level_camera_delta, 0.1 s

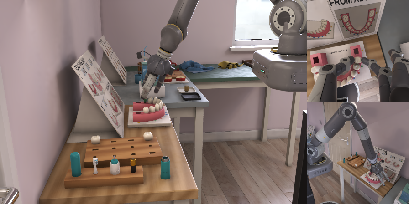R -37 345 1304, -42 90 14, 22 -4 97, 18, tips 0 -22 176, 30 97 176, 0 20 178, -30 95 176. Base. Camera 435, 0 28 96, 100 2 0

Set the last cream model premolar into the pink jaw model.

R500506500500500500485t500506498i500500500m500491497r500500500 B500500500
